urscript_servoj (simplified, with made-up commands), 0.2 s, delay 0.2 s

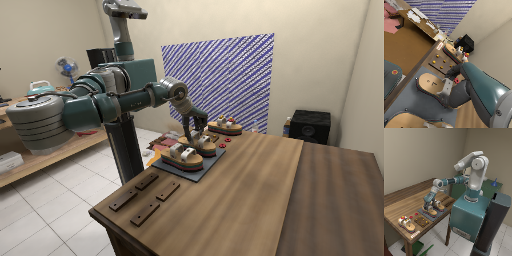R joints 82 62 -84 127 98 -57 -20, 393 -76 86, 1 -1 -100, 14 99 -1, 45, tips 15 17 124, 24 77 126, 6 77 125, -10 42 56, -22 42 51. Torso joints 636. Base. Camera 698 -644 390, -44 81 -39, 89 45 -9
servoj([1.4339, 1.0907, -1.4588, 2.2246, 1.7091, -0.9931, -0.3573])
rq_move(134)
set_thumb([0.015, 0.017, 0.124])
set_index([0.024, 0.077, 0.126])
set_middle([0.006, 0.077, 0.125])
set_ring([-0.010, 0.042, 0.056])
set_little([-0.022, 0.042, 0.051])
set_torso([0.636])
set_base([0.000, 0.000, 0.0000])

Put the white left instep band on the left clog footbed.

servoj([1.4518, 1.0931, -1.4413, 2.2285, 1.7322, -1.0140, -0.3502])
rq_move(106)
set_thumb([0.015, 0.010, 0.124])
set_index([0.024, 0.083, 0.125])
set_middle([0.006, 0.084, 0.125])
set_ring([-0.010, 0.042, 0.057])
set_little([-0.021, 0.041, 0.052])
